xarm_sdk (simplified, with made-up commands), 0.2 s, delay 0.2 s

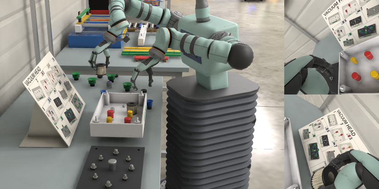R 554 10 223, -1 -1 -100, 99 13 -1, 40, tips 13 13 105, 19 65 105, 5 65 106. L 470 289 219, 0 0 -100, -98 -17 0, 53, tips 13 -6 105, 20 -72 105, 6 -72 106. Base. Camera 1005 1622 750, -35 -86 -37, -93 37 0
right.set_servo_cartesian([553.9, 9.7, 223.1, -179.7, 0.4, 97.3])
right.set_gripper_position(420)
right.move_thumb(12.8, 12.8, 105.0)
right.move_index(19.5, 65.0, 105.4)
right.move_middle(5.1, 65.3, 105.7)
left.set_servo_cartesian([470.0, 289.1, 218.9, -179.8, 0.1, -80.0])
left.set_gripper_position(560)
left.move_thumb(13.1, -6.3, 104.7)
left.move_index(20.0, -71.7, 105.0)
left.move_middle(5.6, -72.3, 105.5)
base.move(0.0, 0.0, 0.0)

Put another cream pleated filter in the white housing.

right.set_servo_cartesian([541.7, 97.8, 199.4, -179.8, -0.2, 107.1])
right.set_gripper_position(396)
right.move_thumb(12.8, 14.1, 104.9)
right.move_index(20.4, 65.0, 105.4)
right.move_middle(5.1, 63.6, 105.4)
left.set_servo_cartesian([469.9, 289.4, 218.9, -179.8, 0.1, -80.0])
left.set_gripper_position(562)
left.move_thumb(13.2, -6.9, 104.7)
left.move_index(20.0, -71.9, 105.0)
left.move_middle(5.6, -72.2, 105.7)
base.move(0.2, 0.2, 0.0)
